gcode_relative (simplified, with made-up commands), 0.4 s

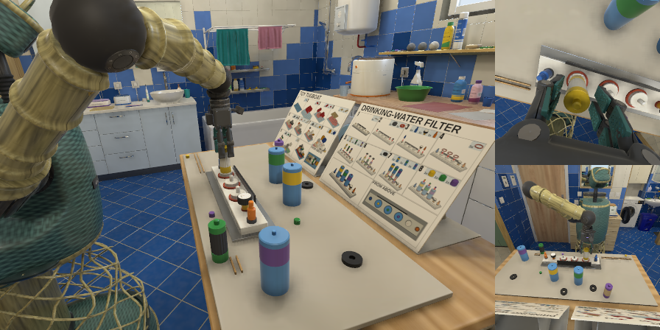R 633 -64 139, 1 1 -100, 2 -100 -1, 56. Base. Camera 495 -935 431, 22 90 -37, 96 -26 -5

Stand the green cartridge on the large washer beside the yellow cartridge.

G91 G1 X-0.7 Y-0.1 Z55.1
